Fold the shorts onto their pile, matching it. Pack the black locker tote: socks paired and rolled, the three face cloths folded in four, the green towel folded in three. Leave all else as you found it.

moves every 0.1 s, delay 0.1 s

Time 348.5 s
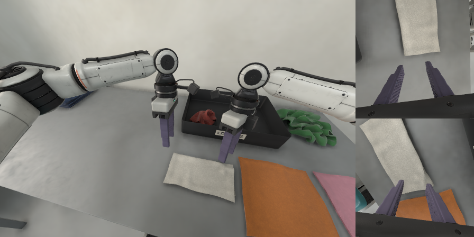C543 R541597304495597475576520562050e607538281 L489592319501597477479478405054e418533305 E506543

R486501494505517495504 L486495502504500497500
R486502494505516496500 L485495502505499497500
R485502495505516496500e495494504 L484495503505499497503
R485501495505517496500e493491505 L483495503504500497500
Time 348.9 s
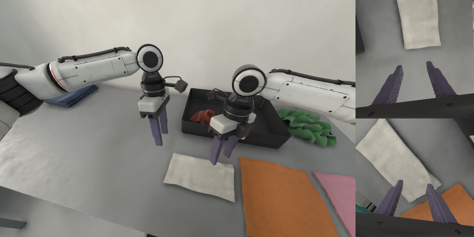C543 R536598302497599483589511544054e606537282 L484590319506599484479485403054e411533303 E506543

R485501495505517497504 L483496503504500497500
R485502495505517498500 L484496503504500498500
R486502496505517498500 L485496502504500498500
R488502496504517498500 L486497502503500497500
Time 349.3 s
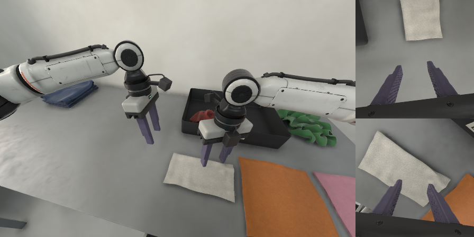C543 R528599300499600493599502517058e601534285 L476588321510599491479494402057e399533297 E506543

R489502496503516499500 L487498502503499498503
R490501496503516499500 L489498502502499498500
R492501497503516499500 L491498502502500498500
R494501498502513500500 L493499502
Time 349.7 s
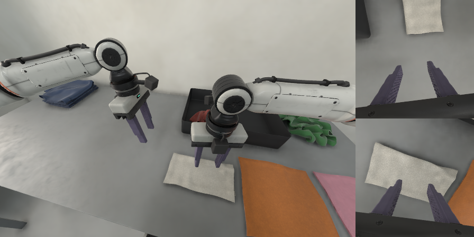C543 R523599298500600499600500491058e597533287 L470587322514599496480499402057e393534293 E506543

R497500499501510500500 L496500501
R499500500 L498500500500500500500
hold
hold
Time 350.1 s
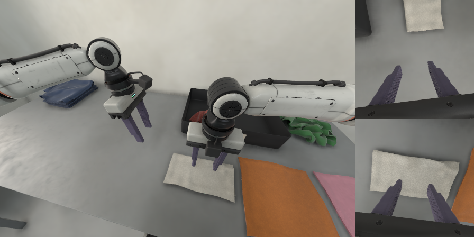C543 R522599298500600500598500479058e596533288 L469587322515599497479500402060e392534292 E506543

hold
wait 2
R500503500500500500503
R500507501500501500504
R500512501
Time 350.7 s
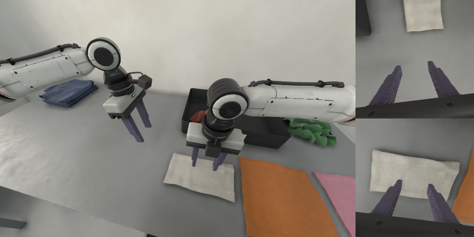C543 R522600298500600500598500479058e597533288 L468587322515599497479500402060e392534292 E506543

R500516501500500500505
R501518501
R501519501
R501518501
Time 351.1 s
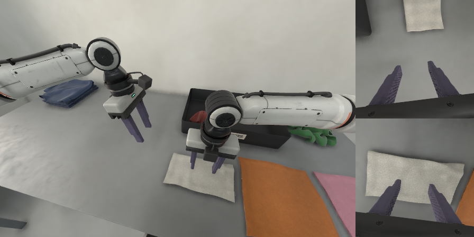C543 R522609298500600500598500479063e597538288 L469587322515599497479500402060e392534292 E506543

R501516501
R500513500
R500511500
R500509500
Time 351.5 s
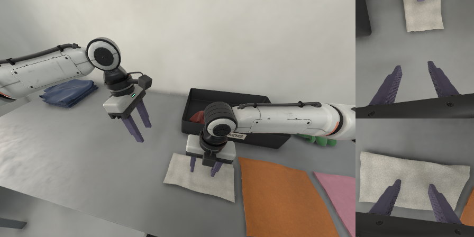C543 R523614299500600500598500479063e597541288 L469587322515599497479500402060e392534292 E506543

R500508500e500501500
R500506500
R500504500
R500503500
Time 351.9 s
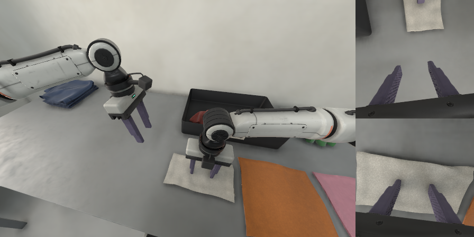C543 R523618299500600500598500479063e596542288 L469588322515599497479500402060e392534292 E506543

R500503500
hold
hold
R500502500499500500493
hold
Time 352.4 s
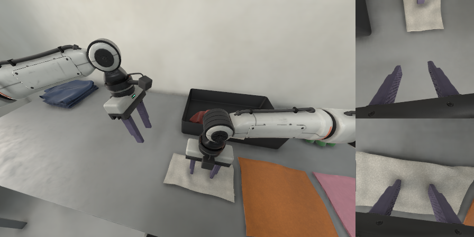C543 R523618299500600500598500479063e596543288 L469588322515599497479500402060e392534292 E506543

hold
hold
R500502500500500500494
hold
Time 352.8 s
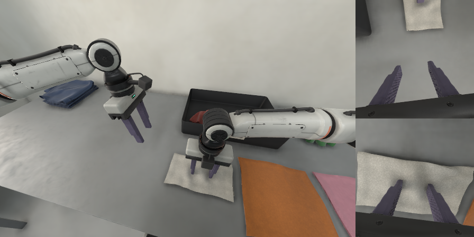C543 R523618299500600500598500479050e596543288 L469587322515599497479500402060e392534292 E506543

R500502500500500500494
hold
R501502500500500500493
hold
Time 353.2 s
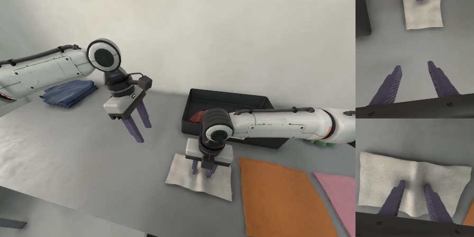C543 R522618299500600500598500479038e596543288 L469587322515599497479500402060e392534292 E506543

hold
R500502500500500500495
hold
R500502500500500500492
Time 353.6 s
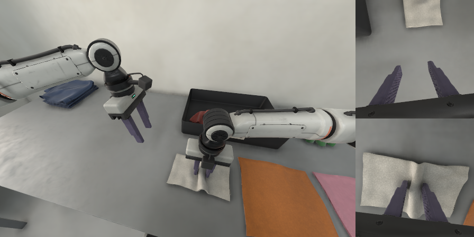C543 R522618299500600500598500479033e596543288 L469587322515599497479500402060e392534292 E506543

hold
R501502500500500500495
hold
hold
